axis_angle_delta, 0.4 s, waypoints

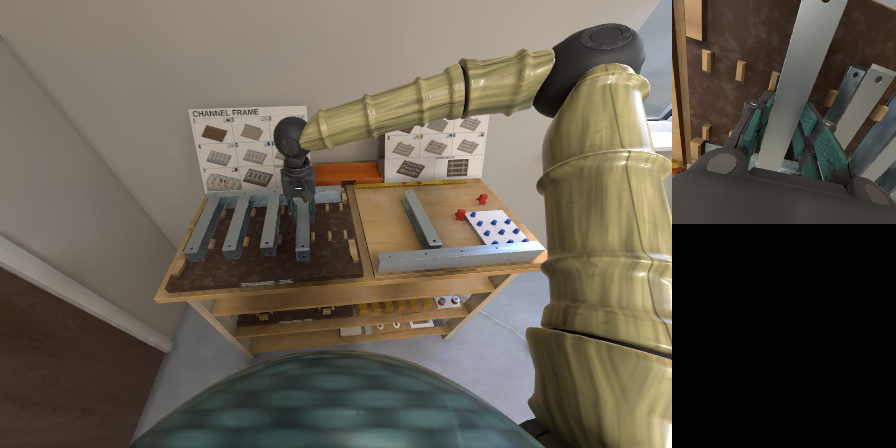R 606 97 103, 1 2 -100, -9 100 2, 35. Base. Head 0 46. Camera 131 0 553, 70 0 -72, 0 -100 0

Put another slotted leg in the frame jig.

position: 0.6 0.1 -2.3; rotation: 0.47 -0.72 0.52 0.3; gripper: 0.0
base: 0.0 0.0 0.0
